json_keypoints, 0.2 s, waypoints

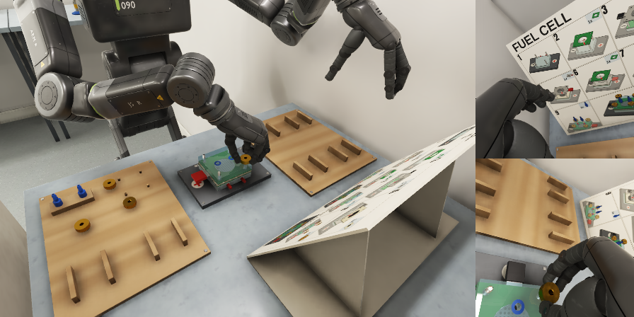R 519 35 62, 0 1 -100, 41 91 0, 17, tips 15 30 124, 25 62 125, 6 61 125, -11 43 56, -22 42 51. L 618 226 235, 0 -1 -100, -94 -33 0, 96, tips 15 12 123, 21 -106 124, 4 -106 125, -13 -107 122, -28 -105 102. Base. Camera 889 -249 446, -63 45 -64, 56 83 3
{"right": {"points": [519.4, 34.4, 181.5, 511.8, 18.4, 61.4, 526.6, 51.9, 61.6], "thumb": [15.0, 29.9, 123.9], "index": [24.6, 61.9, 125.2], "middle": [5.6, 61.2, 125.1], "ring": [-10.5, 43.0, 55.9], "little": [-21.8, 41.7, 51.1]}, "left": {"points": [618.7, 226.2, 354.5, 563.8, 206.1, 234.8, 673.1, 244.9, 234.3], "thumb": [15.1, 12.0, 123.1], "index": [21.4, -106.0, 124.1], "middle": [3.9, -106.1, 124.9], "ring": [-13.1, -107.1, 121.6], "little": [-28.0, -104.5, 102.1]}, "base": [0.0, 0.0, 0.000]}

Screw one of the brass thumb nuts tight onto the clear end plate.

{"right": {"points": [519.0, 33.6, 181.5, 510.4, 27.5, 61.5, 527.8, 40.9, 61.6], "thumb": [17.1, 44.3, 119.8], "index": [22.7, 53.1, 122.3], "middle": [5.5, 54.3, 122.3], "ring": [-10.7, 43.4, 55.6], "little": [-21.3, 41.2, 51.5]}, "left": {"points": [618.7, 225.9, 354.5, 563.8, 205.9, 234.7, 673.1, 244.7, 234.4], "thumb": [15.2, 11.7, 123.2], "index": [21.3, -106.0, 124.3], "ring": [-13.0, -106.2, 121.5], "little": [-28.2, -104.9, 102.1]}, "base": [0.0, -0.1, 0.000]}
